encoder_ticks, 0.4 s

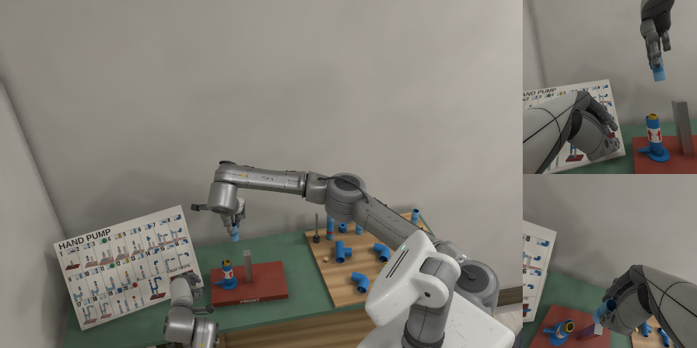R joints 92 24 -70 49 -126 95 -91, 789 -61 273, -1 0 -100, 67 -74 -1, 18, tips 16 34 134, 26 68 136, 7 69 135, -11 47 60. L joints 31 29 -33 93 25 -28 45, 767 104 139, 37 -58 -72, -86 9 -51, 12, tips 16 -37 134, 26 -64 135, 6 -65 135, -11 -44 71. Torso joints 720. Base. Camera -209 504 1300, 67 -46 -58, -60 -80 -6
3090,2317,1252,2610,612,3125,1009,18,16,34,134,26,68,136,7,69,135,-11,47,60,2396,2377,1670,3103,2338,1733,2561,12,16,-37,134,26,-64,135,6,-65,135,-11,-44,71,720,0,0,2048

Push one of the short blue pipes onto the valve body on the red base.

3058,2233,1232,2512,583,3048,1008,3,18,57,126,24,55,132,7,59,131,-12,47,60,2396,2377,1670,3103,2338,1733,2561,12,16,-36,134,26,-65,136,6,-65,135,-11,-44,70,720,0,0,2048
